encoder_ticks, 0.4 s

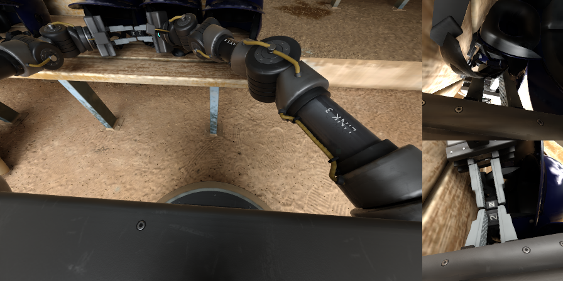R joints 91 -20 -109 29 4 21 -152, 712 301 56, 34 92 -18, 29 8 95, 18. L joints 92 57 -106 74 10 43 -161, 708 333 55, 51 -85 -9, 29 7 95, 22. Torso joints 73. Head 4 59. Camera 118 5 323, 51 3 -86, 7 -100 0
3083,1819,811,2382,2096,2291,323,18,3096,2700,847,2885,2165,2532,212,22,73,2091,2719

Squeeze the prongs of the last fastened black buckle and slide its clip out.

3083,1827,810,2388,2098,2292,322,0,3098,2722,848,2881,2165,2559,213,0,73,2091,2719
